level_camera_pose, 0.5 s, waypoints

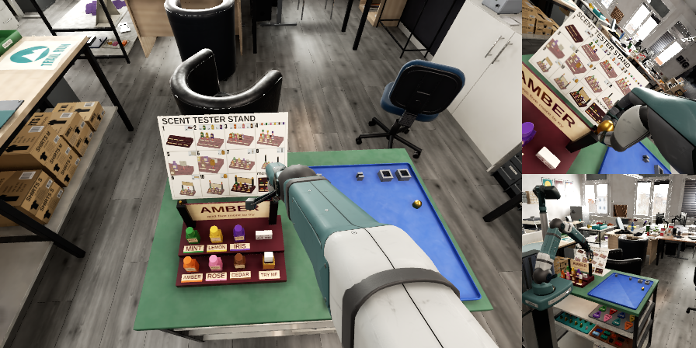R 34 558 361, -1 100 3, -12 -3 99, 17, tips 12 30 124, 19 62 125, 3 62 125. Base. Head 87 53. Camera 776, 0 80 61, 100 0 0
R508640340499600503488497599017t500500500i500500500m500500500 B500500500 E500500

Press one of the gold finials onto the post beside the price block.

R508642341499600503488497599002t505529489i501478491m501490496
